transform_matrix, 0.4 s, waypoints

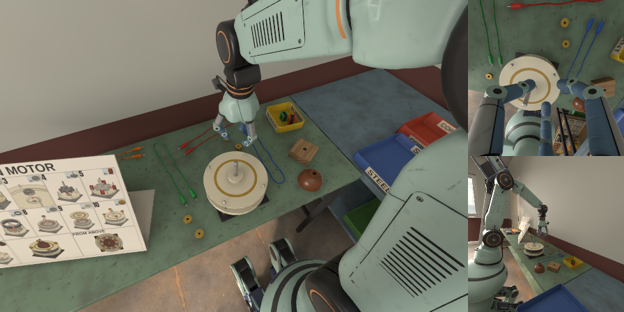R 376 14 202, 4 0 -100, -28 -96 -1, 42, tips 0 -28 146, 25 14 147, -26 15 146. Base. Head -25 55. Camera 46 180 623, 52 -24 -82, -42 -91 0
matrix: 0.959 -0.281 0.042 0.376 -0.282 -0.960 0.001 0.014 0.040 -0.013 -0.999 0.202; gripper: 0.042; thumb: 0.000 -0.028 0.146; index: 0.025 0.014 0.147; middle: -0.026 0.015 0.146
base: 0.000 0.000 0.000
head: -0.437 0.959

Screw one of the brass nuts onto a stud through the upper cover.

matrix: 0.998 0.063 0.024 0.435 0.063 -0.998 0.003 -0.019 0.024 -0.001 -1.000 0.155; gripper: 0.038; index: 0.024 0.014 0.146; middle: -0.024 0.014 0.146
head: -0.439 0.958
